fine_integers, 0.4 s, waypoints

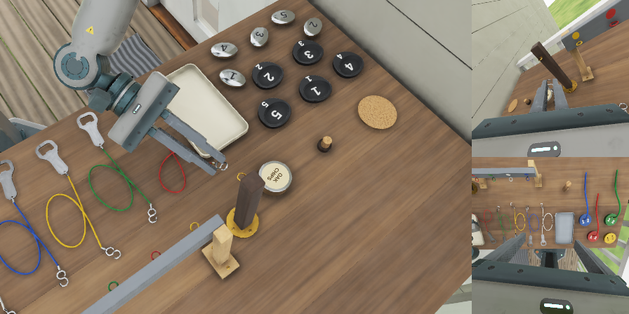R 517 73 1218, 0 0 -100, 0 -100 0, 128. L 564 550 999, 79 49 -37, 29 -83 -47, 14. Camera 805 421 1594, -35 25 -90, 48 87 6
51724,7332,121815,31409,-15,-18,12800,56357,55033,99880,-22067,-223,-12797,1447

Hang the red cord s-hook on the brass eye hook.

51735,7323,121804,31413,-16,-6,12800,57559,55709,103409,-19745,843,-13744,17
